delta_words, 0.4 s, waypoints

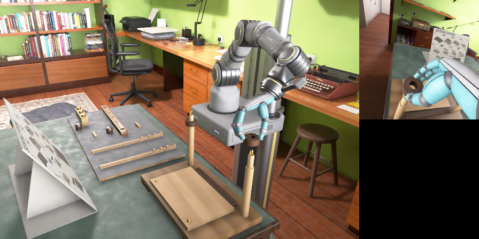R 178 344 650, -2 90 -43, -100 0 4, 31, tips 12 18 104, 20 62 105, 5 61 105. Base. Camera 620, 0 42 91, 100 0 0

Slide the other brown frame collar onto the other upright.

R right 3 down 14 near 8 tipnear 1 ccw 1 close 15t502516496i499491498m500493498 B500500500
